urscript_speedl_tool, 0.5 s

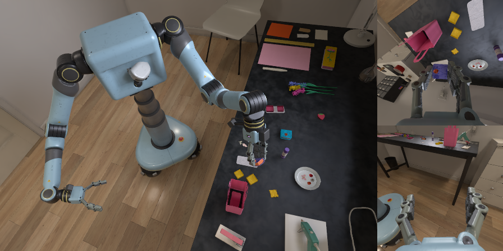R -519 971 280, 95 30 5, 8 -8 -99, 104. L 157 750 324, 9 88 -47, 71 28 65, 35. Camera 1724, -10 83 55, 99 12 0

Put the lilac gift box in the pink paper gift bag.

speedl(in_tool([0.000, 0.000, 0.000, 0.00, 0.00, 0.00]), a=5) # right
rq_move(0) # right
speedl(in_tool([-0.003, -0.139, 0.034, 0.12, 0.35, -0.62]), a=5) # left
rq_move(176) # left
